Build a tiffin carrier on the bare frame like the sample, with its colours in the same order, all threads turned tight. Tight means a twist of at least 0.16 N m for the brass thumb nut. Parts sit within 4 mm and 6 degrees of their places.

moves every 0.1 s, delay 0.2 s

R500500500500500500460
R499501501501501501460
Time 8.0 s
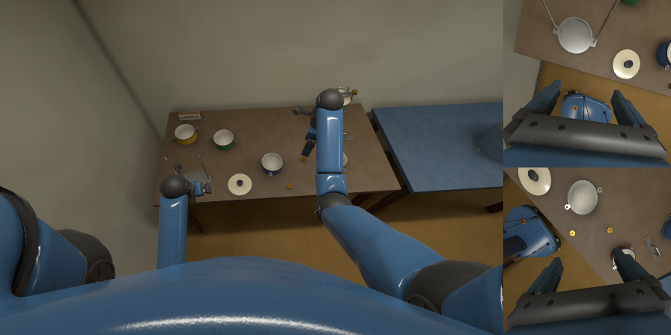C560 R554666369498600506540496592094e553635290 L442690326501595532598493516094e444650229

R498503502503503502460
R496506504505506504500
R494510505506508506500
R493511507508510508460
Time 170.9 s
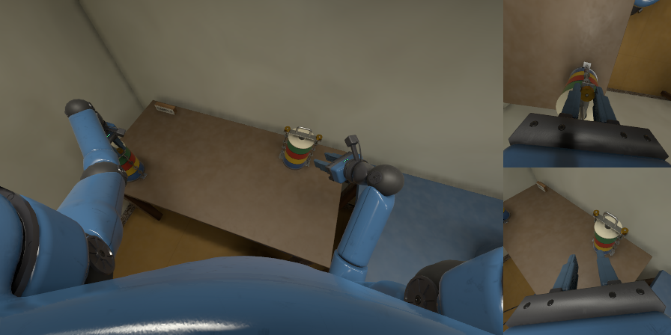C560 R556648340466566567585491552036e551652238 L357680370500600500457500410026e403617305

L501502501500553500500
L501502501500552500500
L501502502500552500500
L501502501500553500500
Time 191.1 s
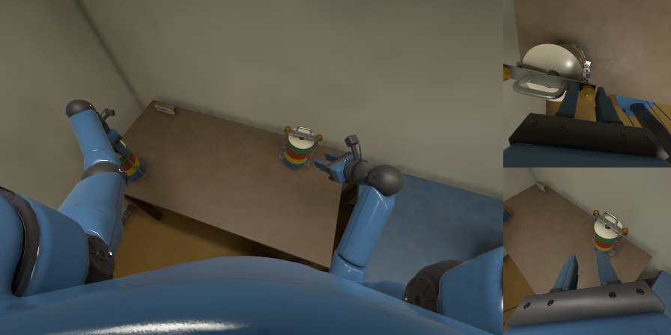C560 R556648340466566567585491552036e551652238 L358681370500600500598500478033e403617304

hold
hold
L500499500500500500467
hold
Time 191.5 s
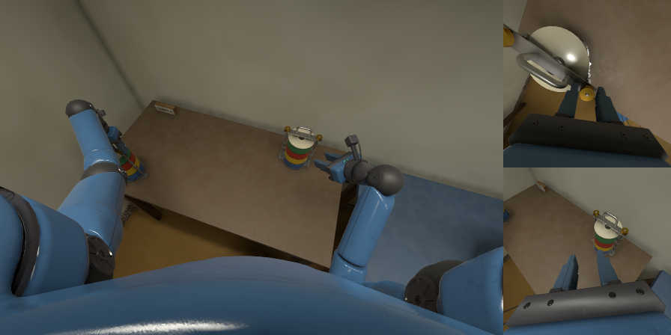C560 R556648340466566567585491552036e551652238 L358681370500600500600500509033e403617305

hold
hold
hold
hold
hold
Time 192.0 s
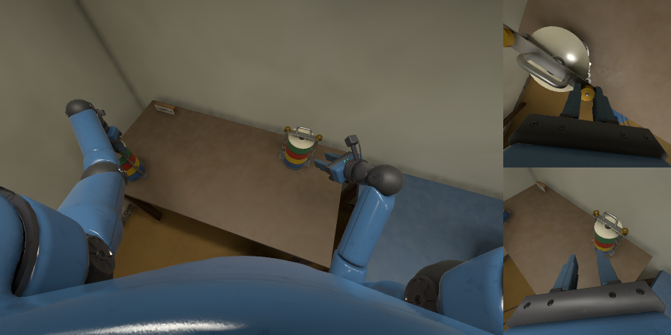C560 R556648340466566567585491552036e551652238 L358681370500600500600500509024e403617305

hold
L500500500500513500500
L500500500500528500500
L500500499500539500500
L500500499500546500500
L500500500500549500500
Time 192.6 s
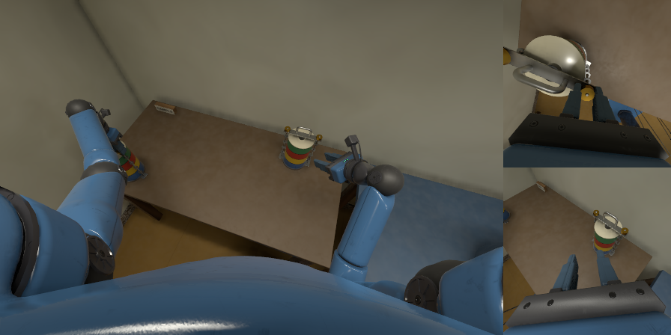C560 R556648340466566567585491552036e551652238 L358681370500600500598500481024e403617305

L500500500500550500500
L500500500500551500500
L500500500500551500500
L500500500500551500500
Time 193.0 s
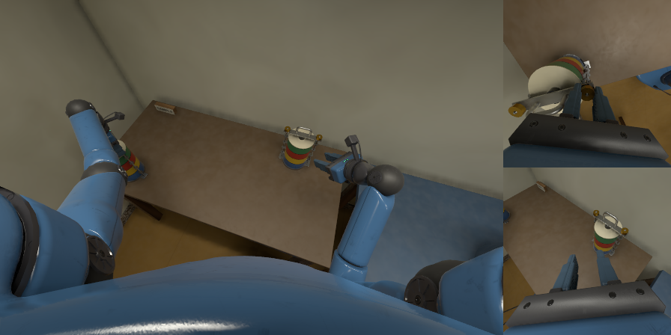C560 R556648340466566567585491552036e551652238 L358681370500600500558500419024e403617305

L500500500500550500500
L500500500500550500500
L500500500500551500500
L500500500500551500500
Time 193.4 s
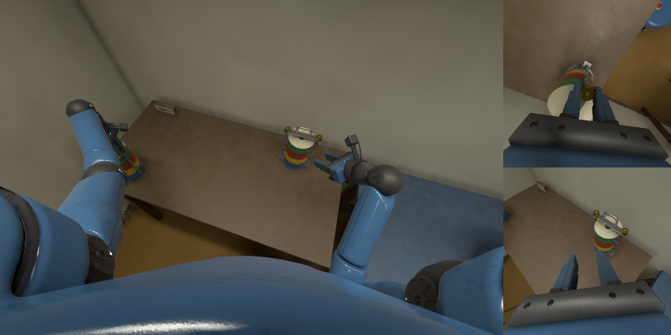C560 R556648340466566567585491552036e551652238 L358681370500600500485500401024e403617305

L500500500500550500500
L500500500500550500500
L500500500500551500500
L500500500500551500500
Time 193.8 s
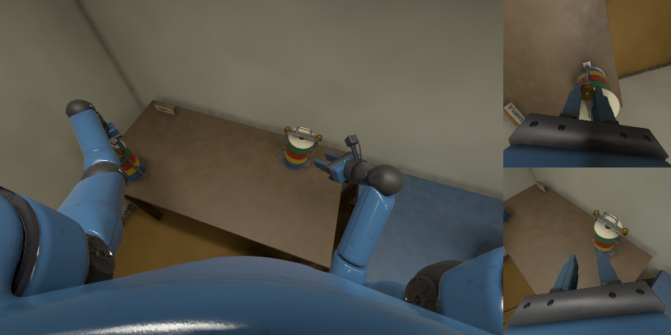C560 R556648340466566567585491552036e551652238 L358681370500600500420500440024e403618305

L500500500500550500500
L500500500500550500500
L500500500500551500500
L500500500500551500500
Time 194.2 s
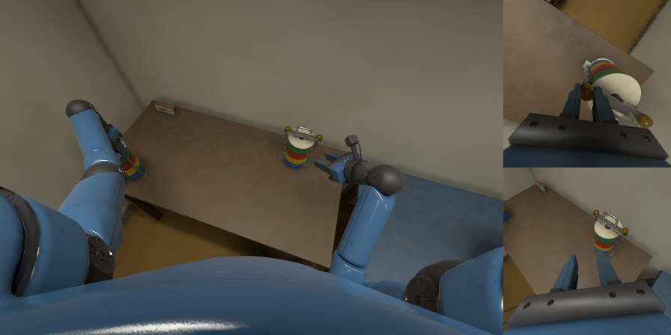C560 R556648340466566567585491552036e551652238 L358681370500600500401500513024e403618305

L500500500500550500500
L500500500500550500500
L500500500500551500500
L500500500500551500500
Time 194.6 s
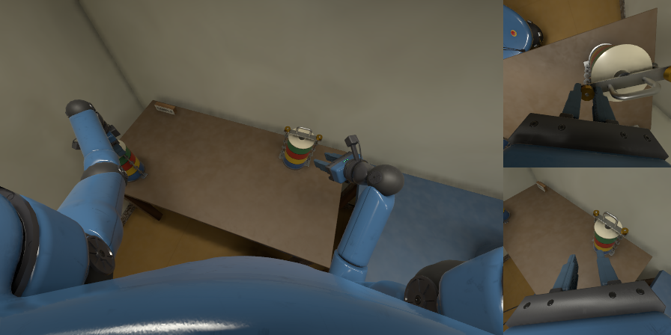C560 R556648340466566567585491552036e551652238 L358681370500600500438500578024e403617305

L500500500500550500500
L500500500500550500500
L500500500500549500500
L500500500500542500500
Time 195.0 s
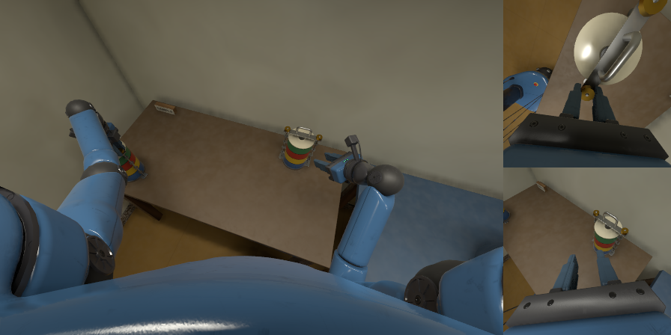C560 R556648340466566567585491552036e551652238 L358681370500600500511500599024e403617305

L500500500500532500510
L500500500500518500509
hold
L500500500500501500500
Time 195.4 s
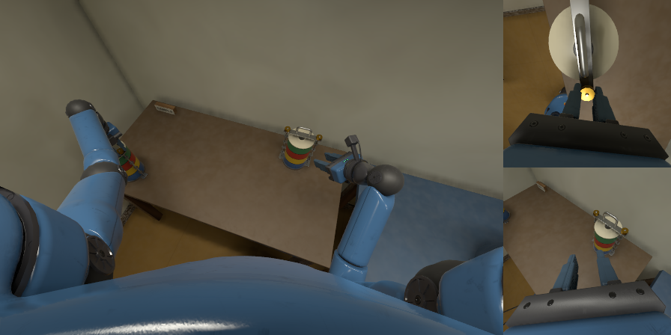C560 R556648340466566567585491552036e551652238 L358681370500600500562500578024e403617305

L500500500500498500500
L500500499500487500500
L500499499500474500500
L500499500500462500500
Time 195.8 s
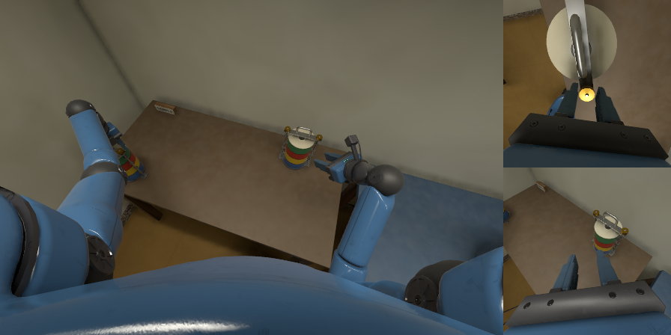C560 R556648340466566567585491552036e551652237 L358681370500600500561500579034e403617305

L500500500500453500500
L501500500500450500500
L501500500500450500500
L500500500500450500500
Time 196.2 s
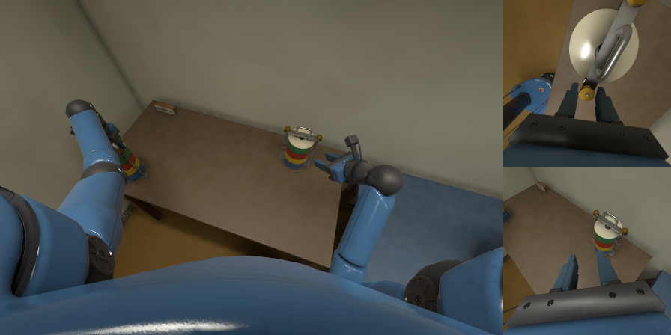C560 R556648340466566567585491552036e551652238 L358681370500600500504500600033e403617305

L500500499500450500500
L500499499500450500500
L500500500500449500500
L500500500500449500500
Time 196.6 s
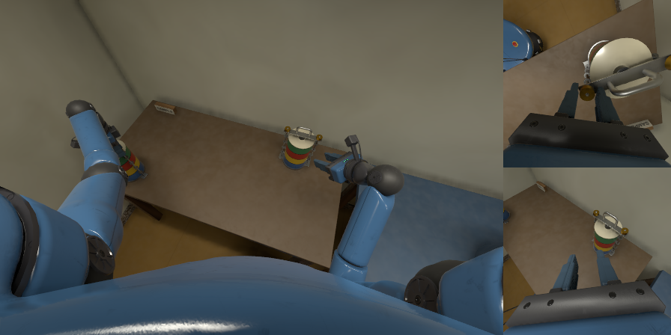C560 R556648340466566567585491552036e551652237 L358681370500600500434500575033e403618304

L500500500500450500500
L500500500500450500500
L500499500500449500500
L500499499500450499500
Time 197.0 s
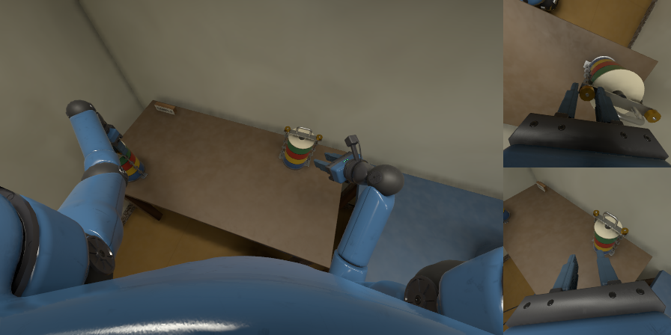C560 R556648340466566567585491552036e551652238 L358681370500600500400500507033e403618304

L500500499500450499500
L500500500500449500500
L500499500500449500500
L500499500500450500500
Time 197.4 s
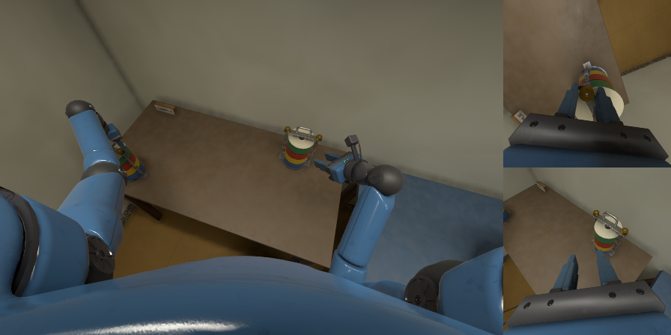C560 R556648340466566567585491552036e551652238 L358681370500600500424500435033e403618304

L500500500500450500500
L500500500500450500500
L500500500500450500500
L500500500500449500500
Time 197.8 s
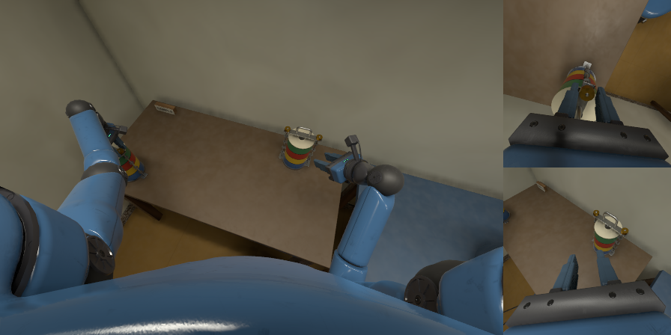C560 R556648340466566567585491552036e551652238 L358681370500600500491500400033e403618304

L500499500500449500500
L500499500500450500500
L500499500500450500500
L500500499500450500500
